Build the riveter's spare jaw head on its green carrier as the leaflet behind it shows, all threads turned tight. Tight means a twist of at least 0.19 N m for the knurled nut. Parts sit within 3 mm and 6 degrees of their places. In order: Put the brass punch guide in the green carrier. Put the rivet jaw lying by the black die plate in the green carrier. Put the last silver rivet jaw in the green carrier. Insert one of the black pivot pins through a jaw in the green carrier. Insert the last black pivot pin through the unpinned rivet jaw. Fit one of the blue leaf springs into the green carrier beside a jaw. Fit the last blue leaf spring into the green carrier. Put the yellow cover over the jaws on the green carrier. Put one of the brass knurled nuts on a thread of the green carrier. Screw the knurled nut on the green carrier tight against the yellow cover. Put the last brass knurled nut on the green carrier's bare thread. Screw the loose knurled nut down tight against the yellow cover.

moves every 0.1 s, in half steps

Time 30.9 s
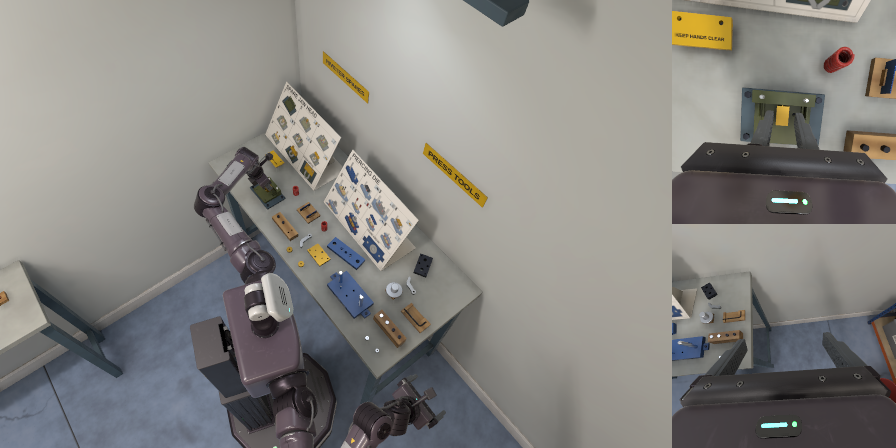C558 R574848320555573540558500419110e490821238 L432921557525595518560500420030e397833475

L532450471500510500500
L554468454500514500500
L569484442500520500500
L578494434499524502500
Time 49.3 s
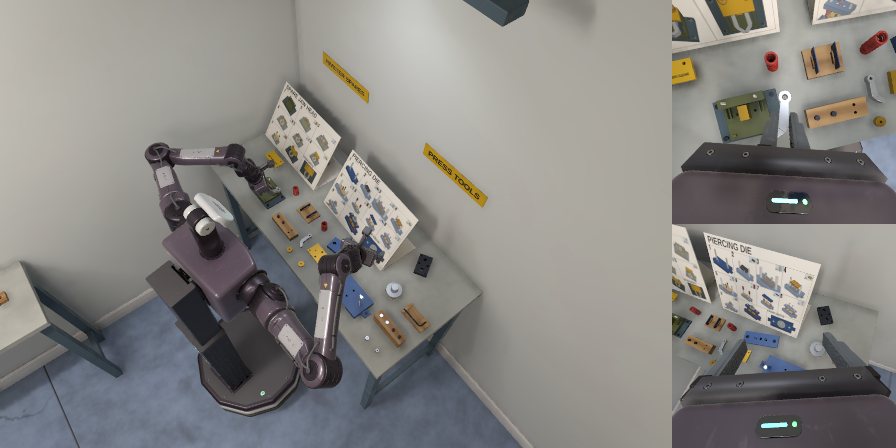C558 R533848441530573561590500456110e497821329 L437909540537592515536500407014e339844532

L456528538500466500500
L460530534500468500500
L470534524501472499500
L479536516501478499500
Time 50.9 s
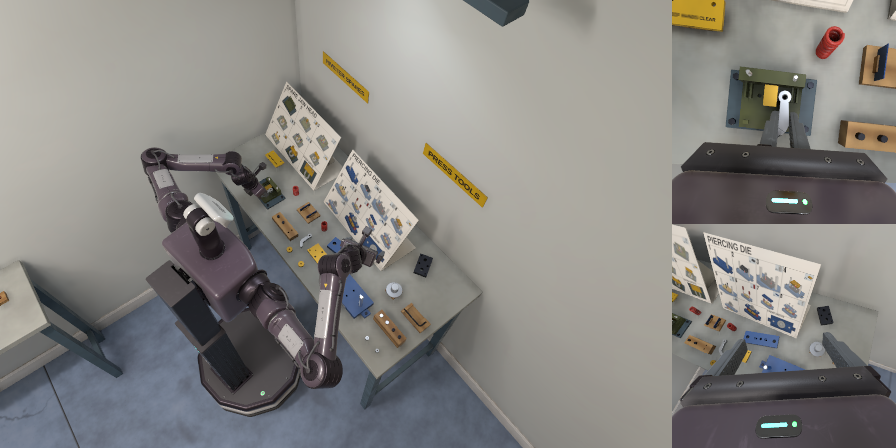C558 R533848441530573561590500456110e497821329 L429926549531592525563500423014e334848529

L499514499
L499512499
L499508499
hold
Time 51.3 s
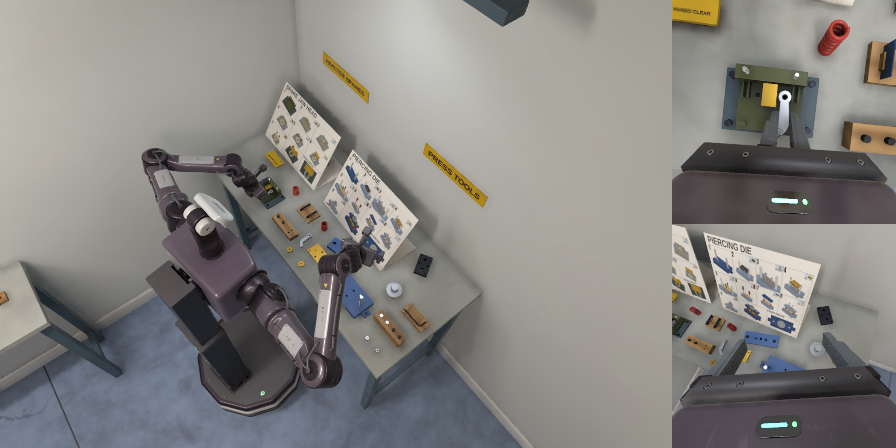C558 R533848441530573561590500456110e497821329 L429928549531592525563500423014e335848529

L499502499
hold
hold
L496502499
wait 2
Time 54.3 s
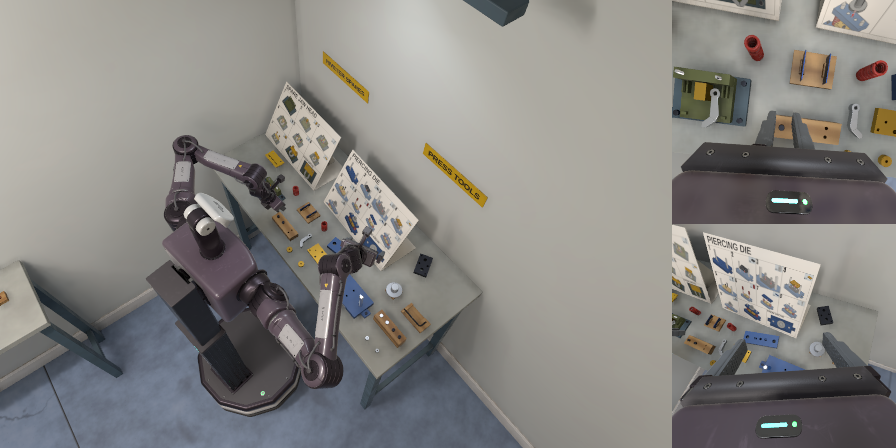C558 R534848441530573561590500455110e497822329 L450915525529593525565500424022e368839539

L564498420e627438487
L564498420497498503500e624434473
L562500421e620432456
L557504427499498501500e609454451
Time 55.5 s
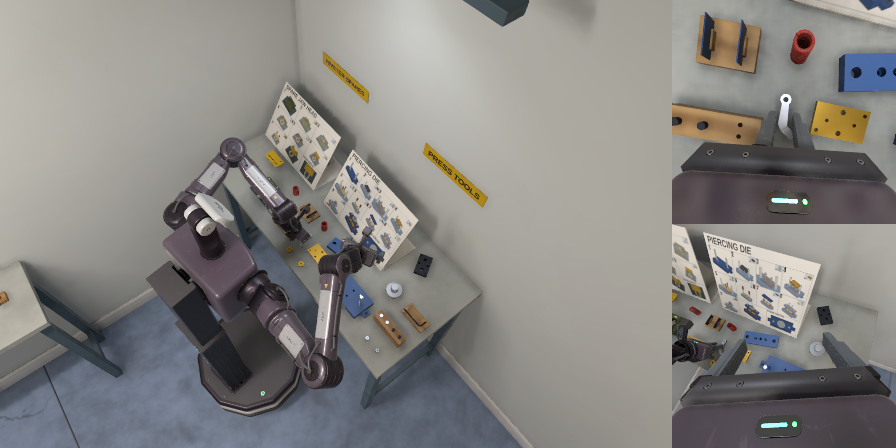C558 R534848441530573561590500456110e497822329 L474928496525594523568500427022e411830527

hold
hold
L496504502500500500507
L494510500
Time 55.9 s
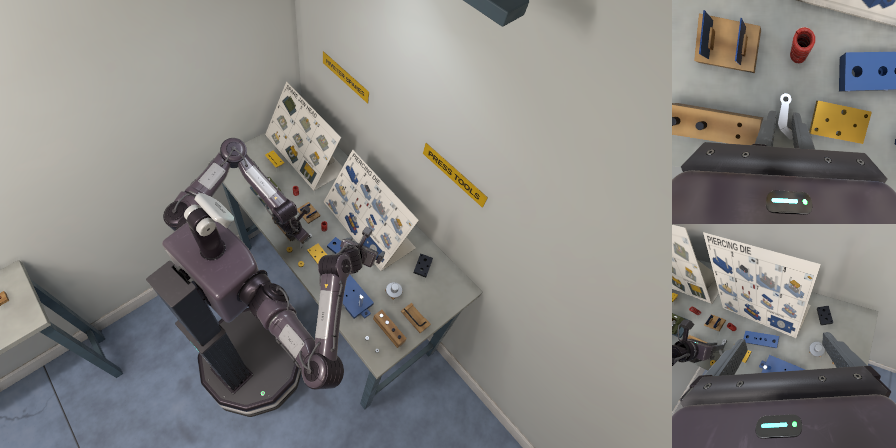C558 R534848441530573561590500456110e497822329 L474929496525594523568500427022e411830527

L496512499
L497512497500502500500
L497514497
L497514500
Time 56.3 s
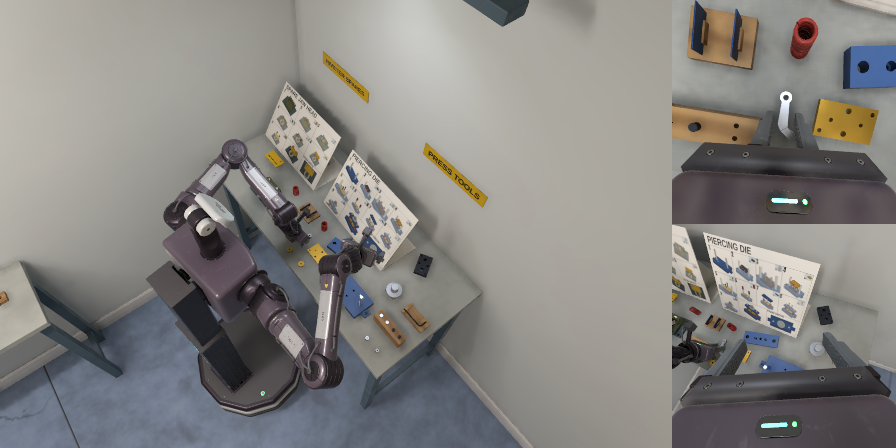C558 R534848441530573561590501456110e497822329 L474932495525594523567500426029e412832527

L497512500
L497508500
L497504500
hold
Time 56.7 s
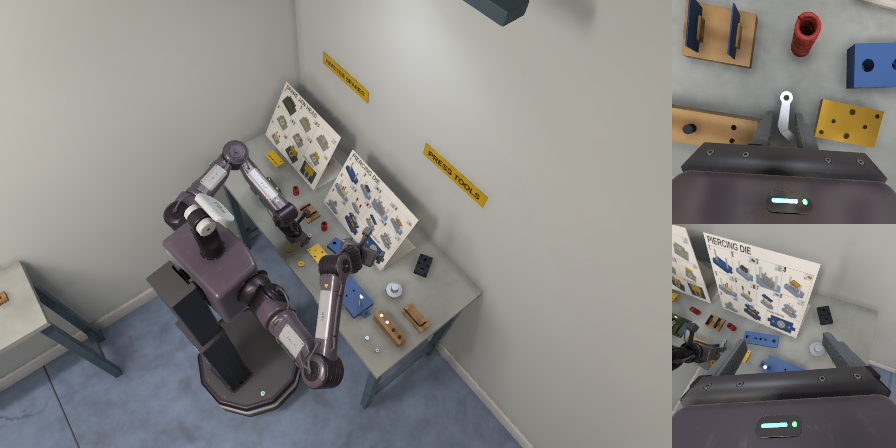C558 R534848441530573561590500456110e497822329 L474934495525594523567500426029e412833527

hold
hold
L497498500500500500471
hold
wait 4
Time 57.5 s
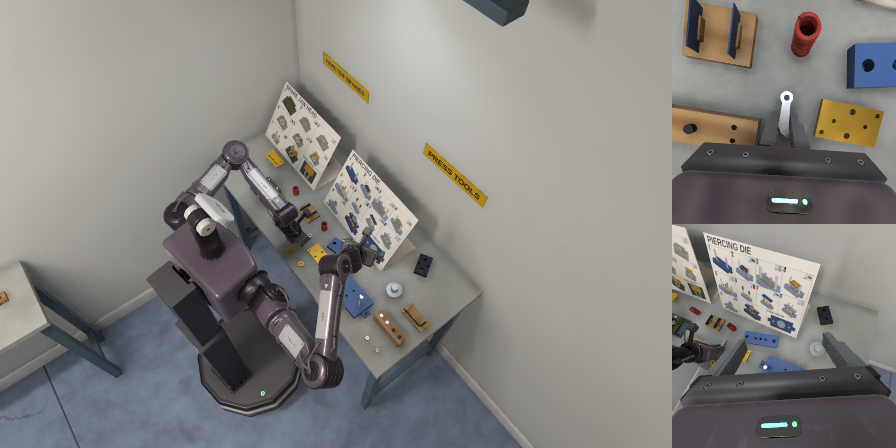C558 R534848441530573561590500456110e497822329 L474934495525594523567500426015e412833527

hold
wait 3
L497482500
L497460500
L496434502
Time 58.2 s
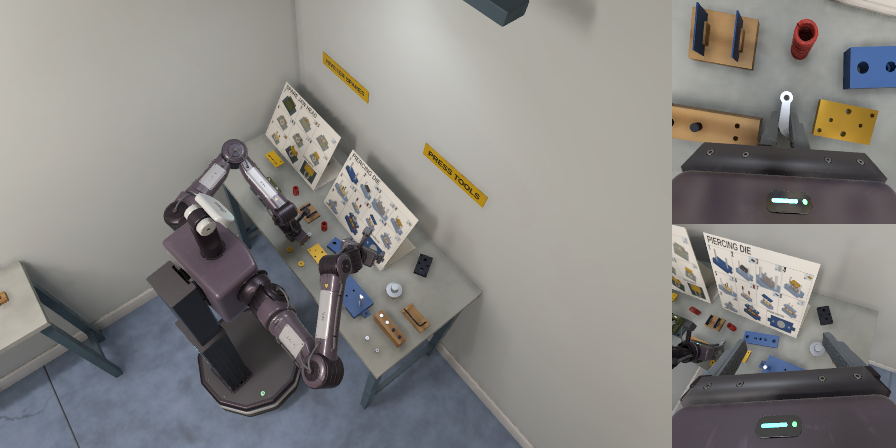C558 R534848441530573561590501456110e497822329 L474930496525594523567500426014e411831527

L492418506
L478428523501502499500e455454513
L463450542
L444474563500502500500
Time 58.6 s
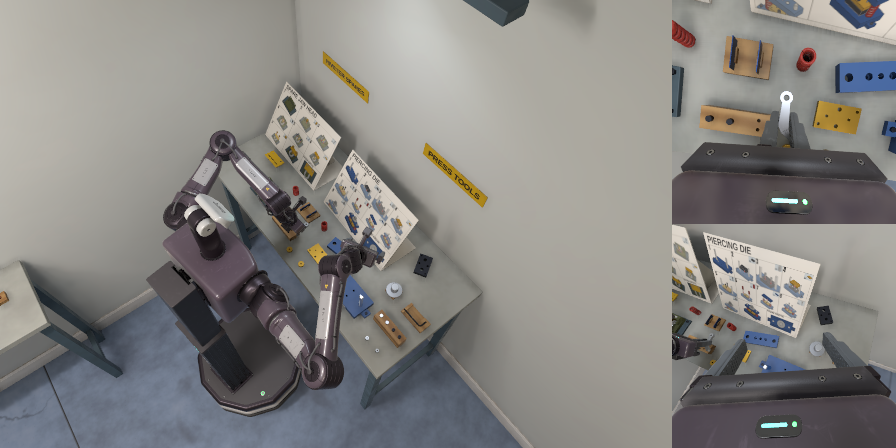C558 R534848441530573561590501456110e497822329 L470916500526594523567500425014e402822530

L432490579499504501500
L428498586500504500500
L428500586500504500500e383510520
L428500583e384512510
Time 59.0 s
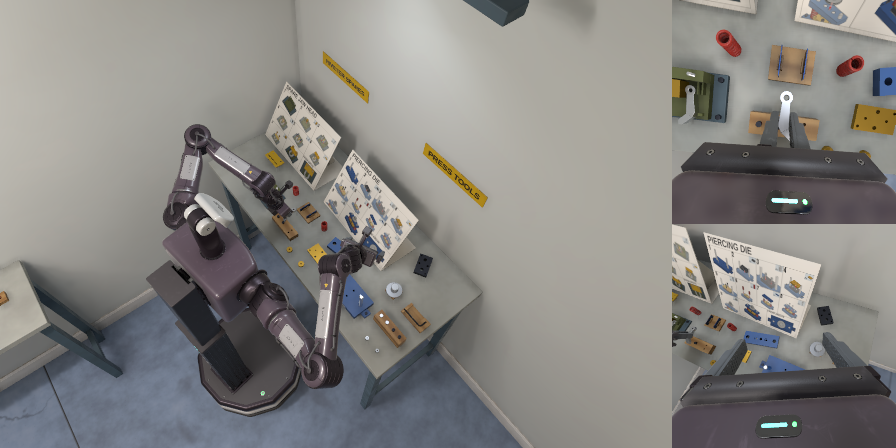C558 R534848441530573561590500456110e497822329 L457915516526594522565500424014e376824537

L428498583500504500500e385518500
L428498583e388524491
L427498585501504501500e395528484
L427498585e403528478
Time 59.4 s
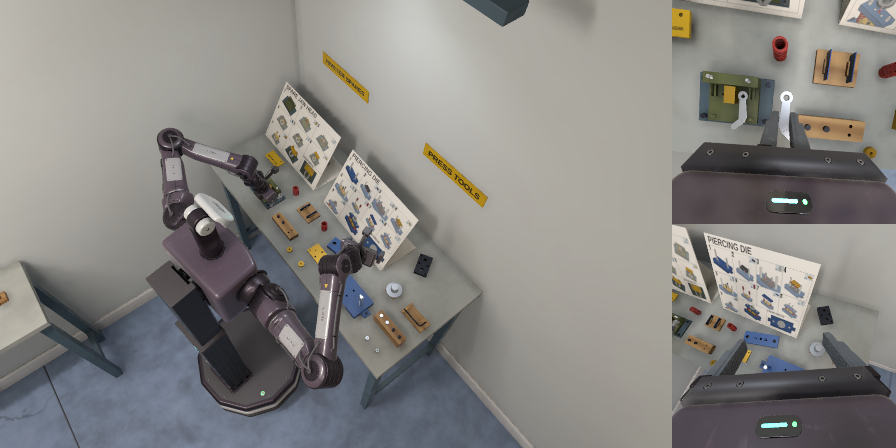C558 R534848441530573561590501456110e497822329 L439915537526594521562500422014e351829535

L429500585501504499500e414526472
L435504579e430526473
L443508567500502500500
L459522547
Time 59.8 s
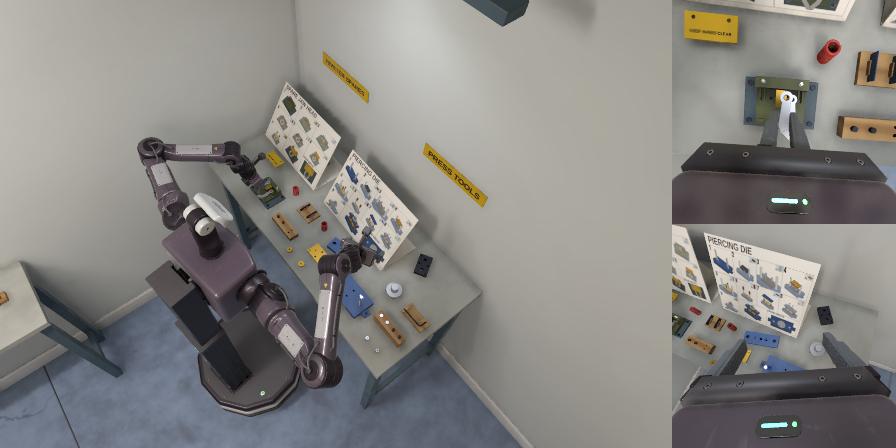C558 R533848441530573561590500456110e497822329 L425916554527594520561500420014e335835529

L475534526501502501500
L489530512
L496522502e503510503
L500510497e503510503
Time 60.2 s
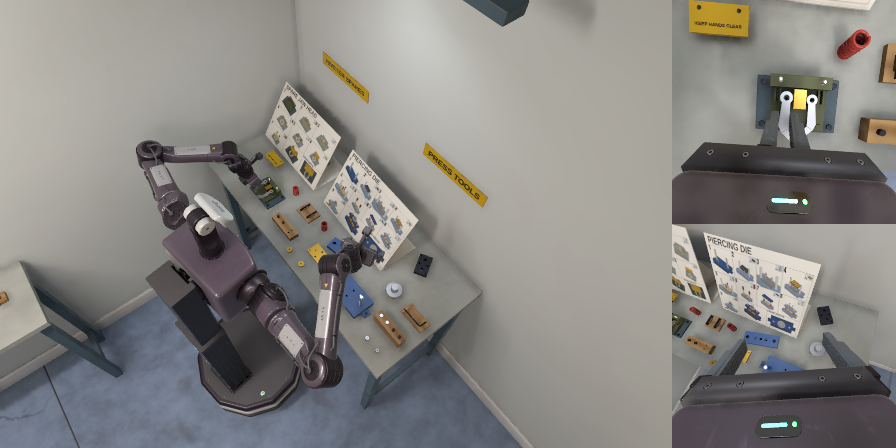C558 R534848441530573561590500456110e498822329 L422922558527594521560500420014e333837528

hold
hold
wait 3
L500498497
hold
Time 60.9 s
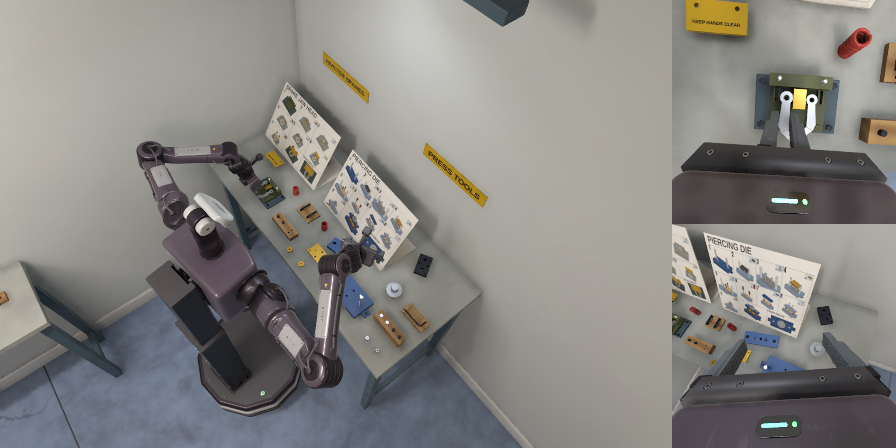C558 R533848441530573561590500456110e497822329 L422923558527594521560500420014e333838528

hold
hold
L500500497499502499500
L500504497499504499500
L499510499
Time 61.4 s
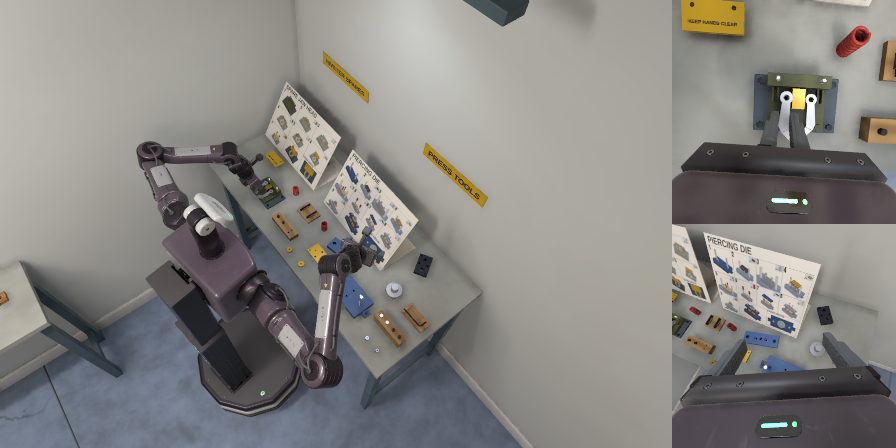C558 R533848441530573561590500456110e497822329 L422924558528594519558500419014e333838528

L499514499
L499516499
L499514499
L499510499
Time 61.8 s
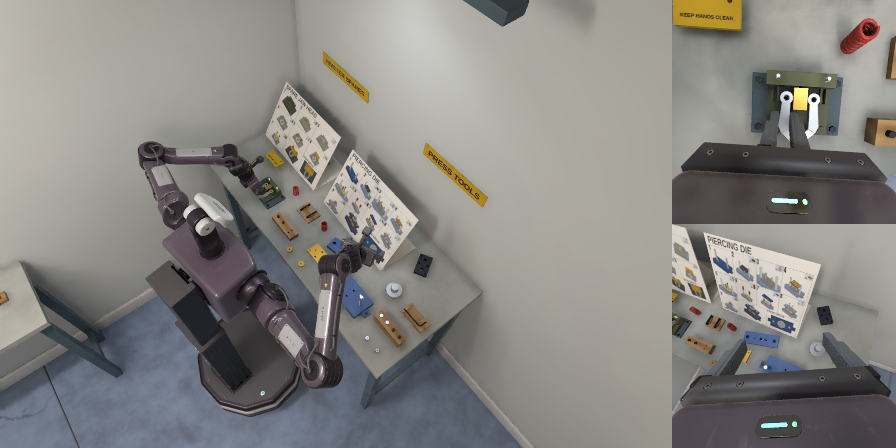C558 R533848441530573561590500456110e497822329 L422927558528594519558500419014e334839529

L499508499
hold
L499502499
hold
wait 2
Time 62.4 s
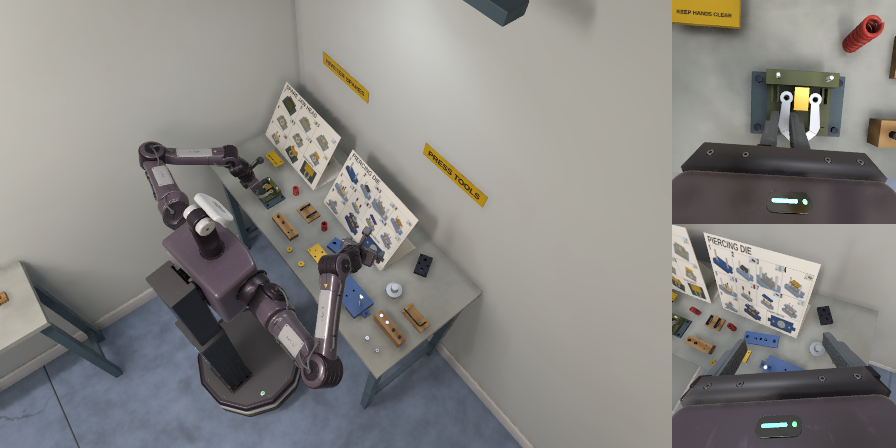C558 R533848441530573561590500456110e497822329 L422929558528594520558500419014e334839529

hold
L499500499500500500510
L499500499500500500508
hold
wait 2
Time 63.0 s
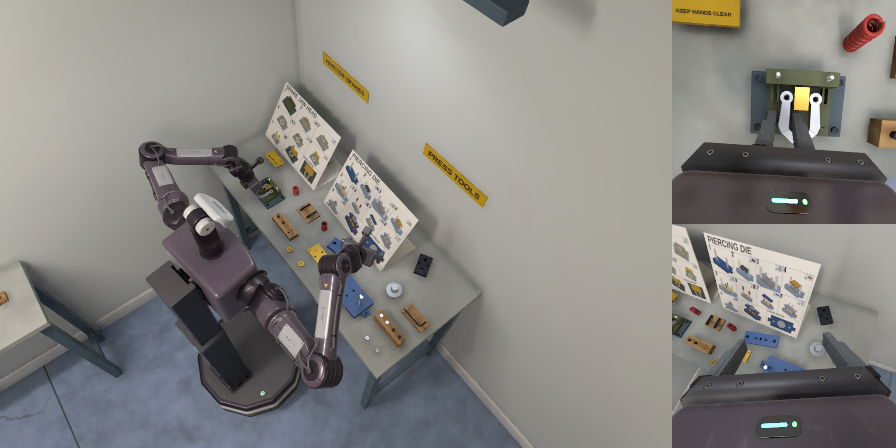C558 R533848441530573561590500456110e497822330 L422929558527594519558500419022e334839529

hold
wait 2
L499486499
L500472497500502500500
L501454493499506501500
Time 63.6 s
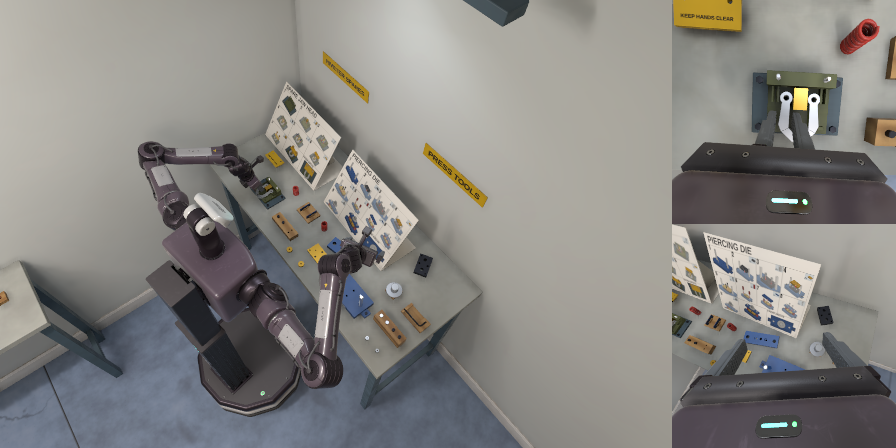C558 R533848441530573561590500456110e497822329 L422926558528594519558500419022e334839529

L507442484500514503500
L519450468497530506500
L528466452495548512500
L533484444496558513500e546468521
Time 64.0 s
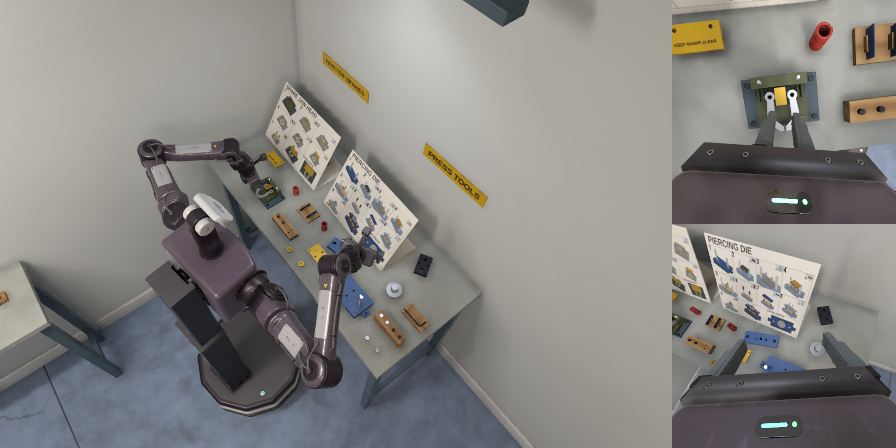C558 R533848441530573561590500456110e497822330 L426916552527596511538500408022e337836530

L535496442496562513500e553470522
L532498442498562514500
L529500445499562513500
L526500448500562514500
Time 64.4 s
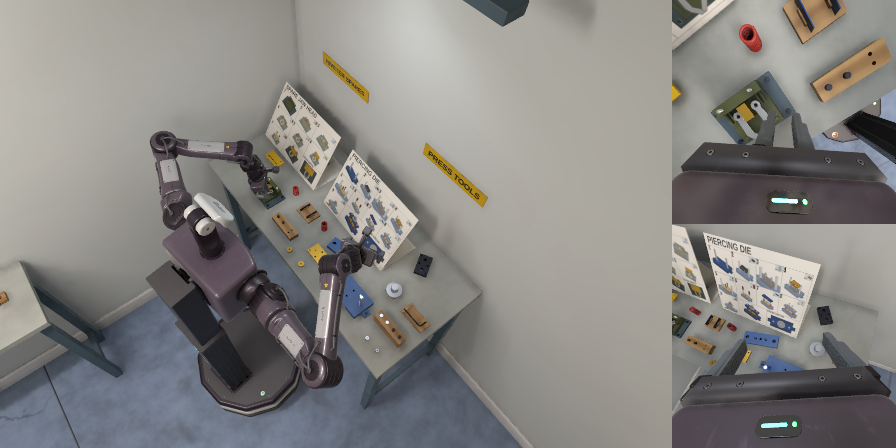C558 R534848441530573561590500456110e498822329 L434915540519598499492500400022e349830535

L528500450503562514500
L529500448505560513500
L531502447505560513500e579472506
L532504448506560511500e581474501
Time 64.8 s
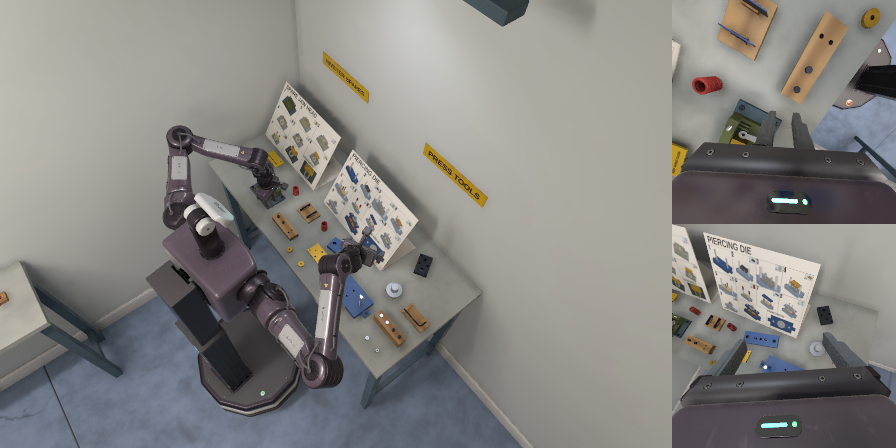C558 R534848441530573561590500456110e497822329 L439916530508600496453500412022e365825537

L530510454507556510500e575482499
L520526464506544505500e564494496
L511536480504530504500e545504498
L503532491503516503500
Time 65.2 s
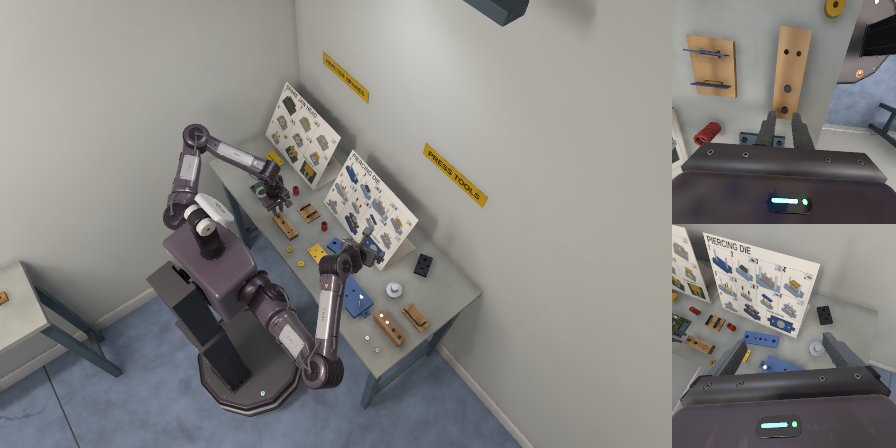C558 R534848441530573561590500456110e497822329 L446921520500600499422500437022e379823536

L499522499
L497510500
hold
hold
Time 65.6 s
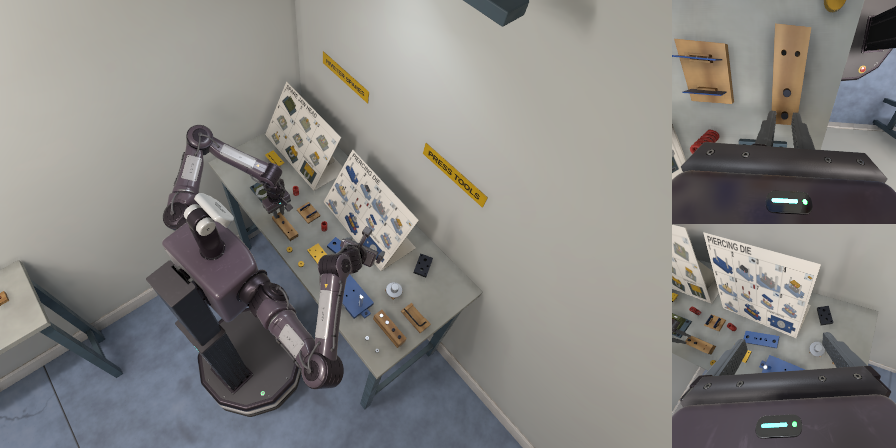C558 R534848441530573561590500456110e497822329 L446924520500600500421500439022e381824536

L497500500
hold
L496500502
L494500503
hold
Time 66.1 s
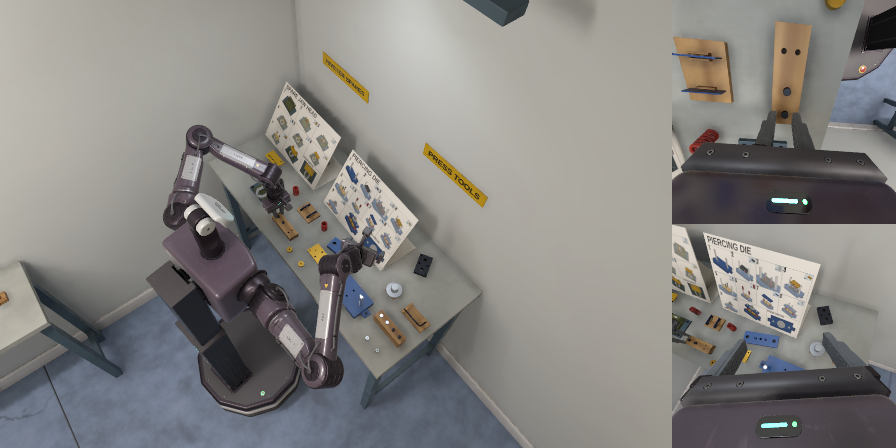C558 R534848441530573561590500456110e497822329 L445925521500600500421500439022e380824537

hold
hold
L497506497
L494512497
L496516499
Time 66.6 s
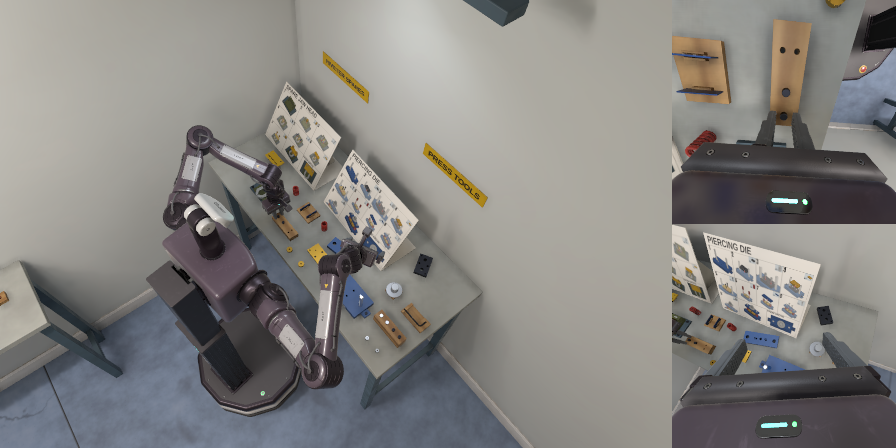C558 R534848441530573561590500456110e497822329 L445926520500600500421500439022e380825537

L497518500500500497500
L497514500
L497508500
L499504499
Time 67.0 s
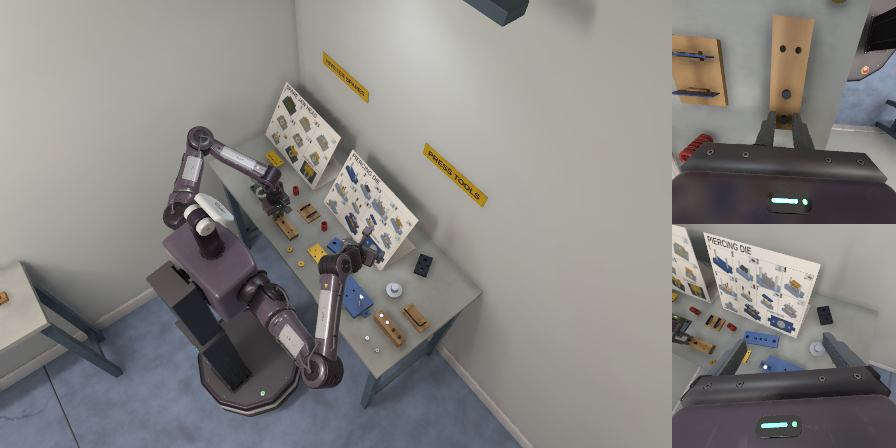C558 R534848441530573561590500456110e497822329 L445929521501600500421501439022e380827537

hold
hold
L497498500
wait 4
L497498497
hold
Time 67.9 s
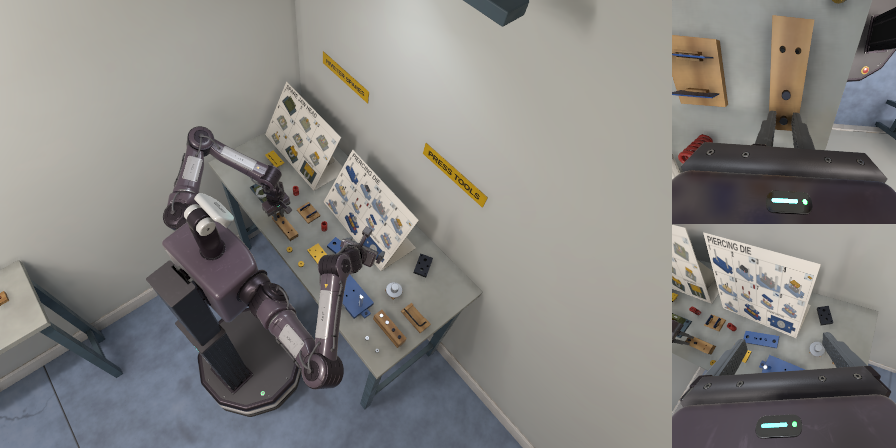C558 R534848441530573561590500456110e497822329 L445929520501600500421501439022e380827537

L497498500
hold
L497498500500500500478
hold
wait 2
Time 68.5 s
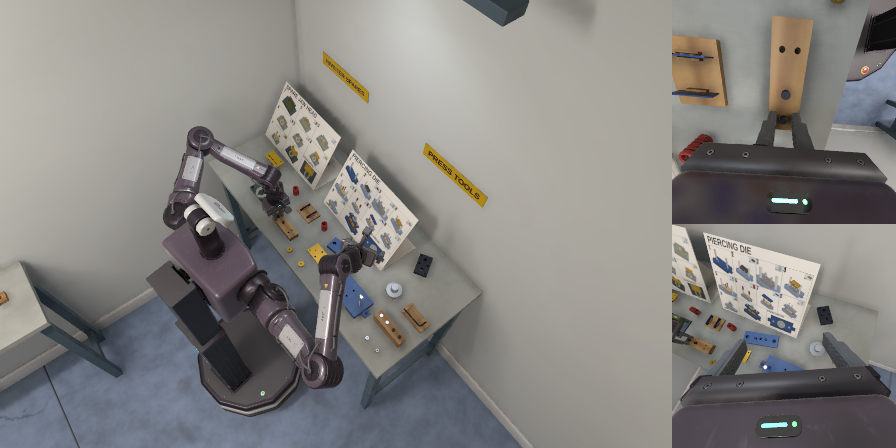C558 R534848441530573561590500456110e497822329 L445929520501600500421500439014e380827537

hold
hold
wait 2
L497490500
L497480500
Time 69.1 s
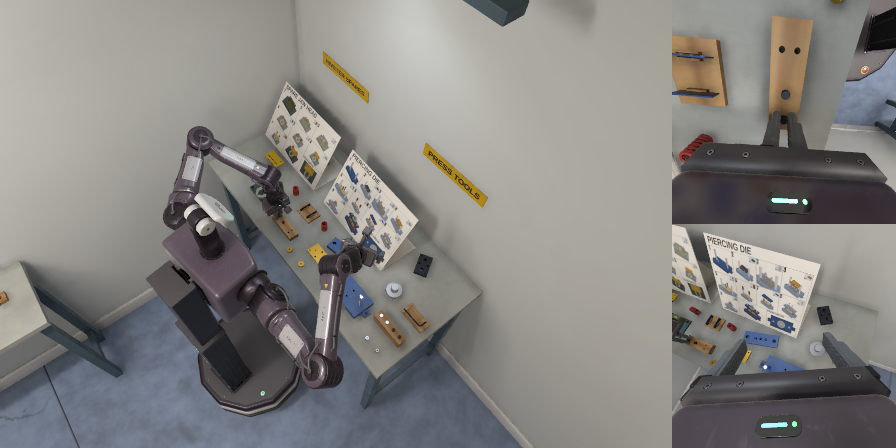C558 R534848441530573561590500456110e497822329 L445928520501600500421500439010e380826537

L499474499
L499468499
L497452503
L496440507
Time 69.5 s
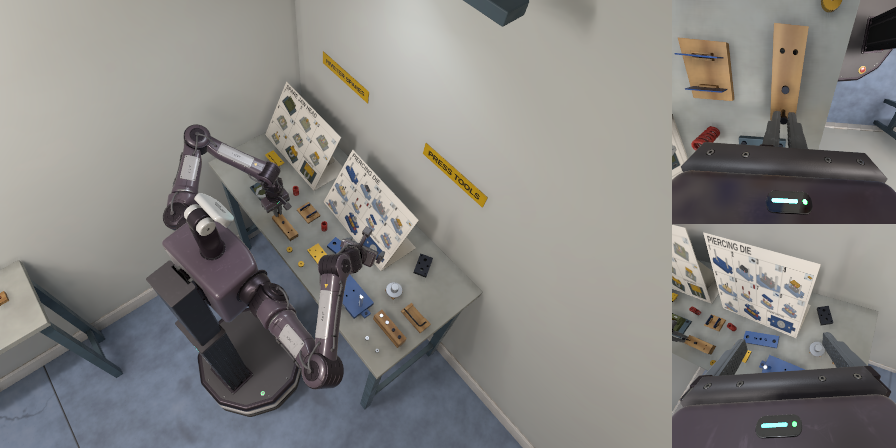C558 R534848441530573561590500456110e497822329 L445921521501600500421501439010e378823536

L492442520
L486452539
L478470564
L472488583e472494498
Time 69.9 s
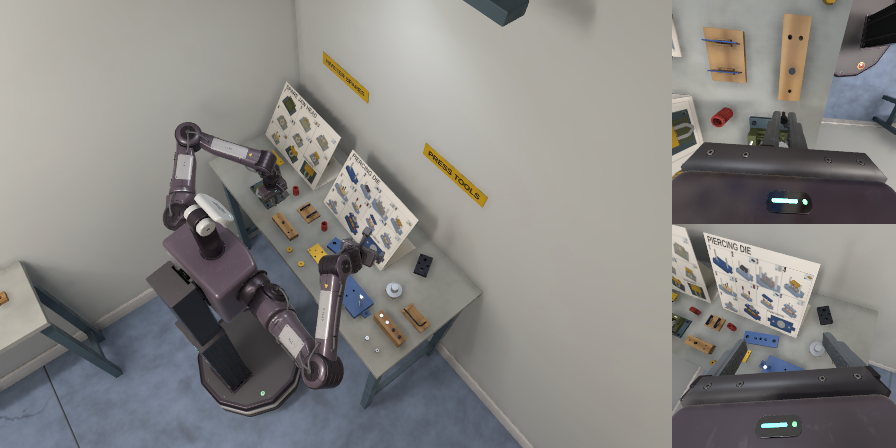C558 R534848441530573561590501456110e497822329 L443911529501600500421501439010e371820536

L469498592
L471500590
L473510576
L479520560
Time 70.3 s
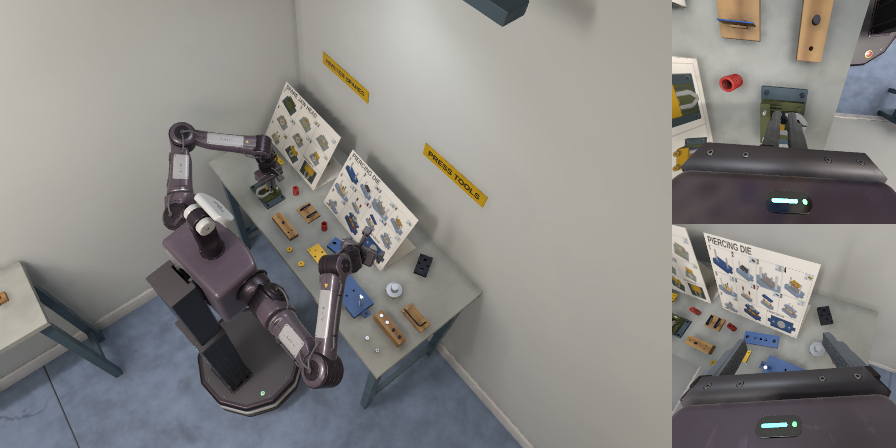C558 R534848441530573561590500456110e498822329 L437911546501600499421500439010e366820536

L486532536
L493540516
L497534503
L499522499
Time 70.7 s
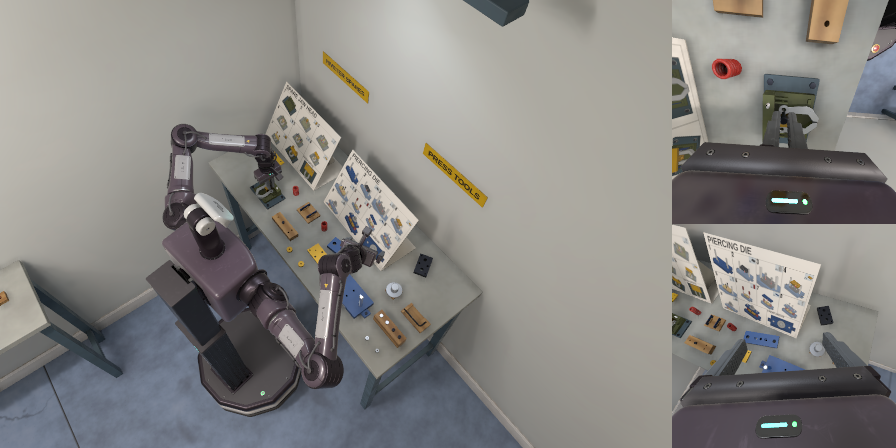C558 R534848441530573561590500456110e498822329 L435919553501600500421500439010e367824537

hold
L499502499
hold
hold
L497500500499500499500
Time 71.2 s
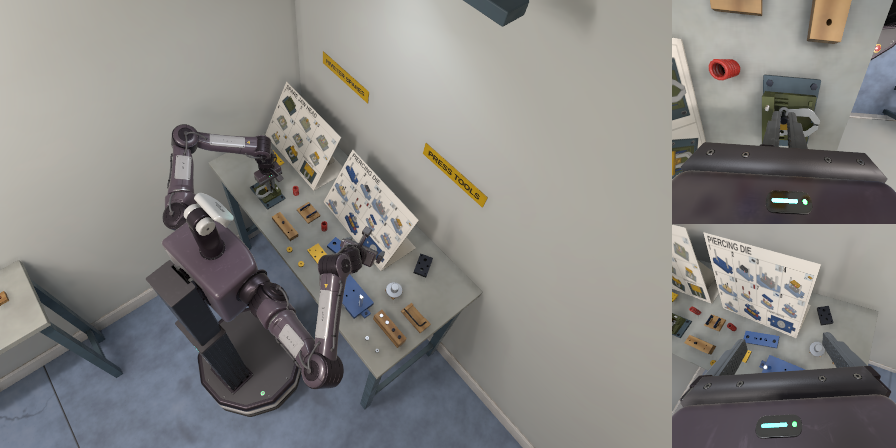C558 R534848441530573561590500456110e498822329 L435920553501600500421501439010e367824537

L494502500
L494506500
L497508500
L499510499
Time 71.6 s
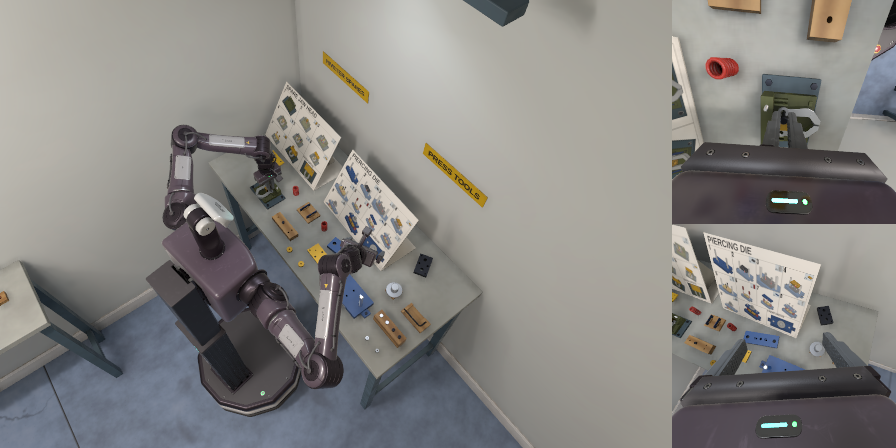C558 R533848441530573561590500456110e498822329 L435922554501600499421500439010e367825537

L499510499
L499512499
L499512499
L499510499
